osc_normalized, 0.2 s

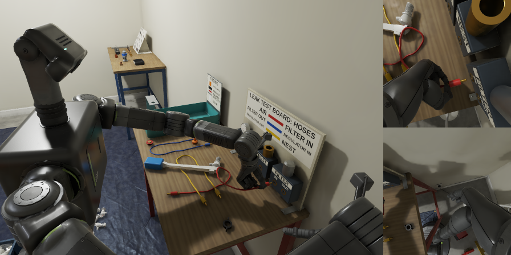R 571 -306 1052, -30 62 -72, 74 -32 -59, 96, tips 15 -12 123, 21 106 124, 4 106 125, -13 107 122, -28 104 102. L 624 -1 908, 43 -51 -74, 24 -73 64, 0, tips 18 -40 105, 19 -50 108, 7 -45 62, -11 -44 55, -22 -42 50. Base. Camera 258 -570 1549, 15 85 -51, 98 -18 0

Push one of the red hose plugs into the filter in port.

[0.000, 0.000, 0.000, 0.000, 0.000, 0.000, -1.00, 0.000, 0.000, 0.000, 0.000, 0.000, 0.000, 0.000, 0.000, 0.000, 0.000, 0.000, 0.000, 0.000, 0.000, 0.000, 0.004, 0.000, 0.002, 0.000, 0.000, 0.000, 1.00, 0.000, 0.000, 0.000, 0.000, 0.000, 0.000, 0.000, 0.000, 0.000, 0.000, 0.000, 0.000, 0.000, 0.000, 0.000, 0.000, 0.000, 0.000]
